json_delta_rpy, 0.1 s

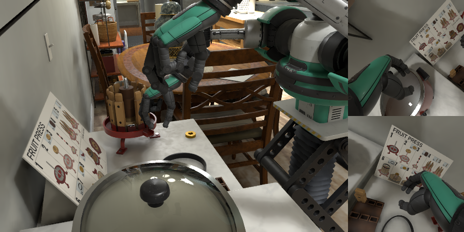R 533 44 229, 7 17 -98, 99 -14 5, 24, tips 15 27 124, 24 66 125, 6 66 125, -10 41 66, -21 39 60. L 537 313 429, -1 -1 -100, -96 27 0, 33, tips 15 -23 124, 23 -71 126, 6 -71 125, -10 -40 66, -22 -39 59. Base. Camera 649 781 591, -20 -89 -42, -97 23 -3

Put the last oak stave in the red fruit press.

{"right": {"position": {"x": 0.0, "y": 26.9, "z": -5.1}, "rotation": {"roll": 1.0, "pitch": -0.3, "yaw": 1.7}, "grip": 0.26}}
